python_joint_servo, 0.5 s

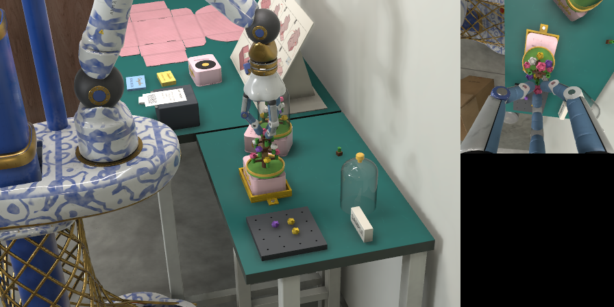R joints 3 12 -18 118 6 51 -4, 417 -119 176, 0 1 -100, 94 -33 0, 12, tips 0 -13 147, 12 7 147, -13 7 147. Torso joints 524. Base. Camera 88 -1597 1053, 14 84 -53, 98 -19 -5
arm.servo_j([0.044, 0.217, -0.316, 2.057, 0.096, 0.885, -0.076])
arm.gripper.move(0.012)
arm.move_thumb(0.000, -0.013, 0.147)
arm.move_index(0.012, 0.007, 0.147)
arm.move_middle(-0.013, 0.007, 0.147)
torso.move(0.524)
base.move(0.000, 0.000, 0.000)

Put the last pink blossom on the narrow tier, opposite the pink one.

arm.servo_j([0.051, 0.241, -0.313, 2.073, 0.108, 0.847, -0.090])
arm.gripper.move(0.000)
arm.move_thumb(0.000, -0.010, 0.145)
arm.move_index(0.008, 0.005, 0.145)
arm.move_middle(-0.009, 0.005, 0.144)
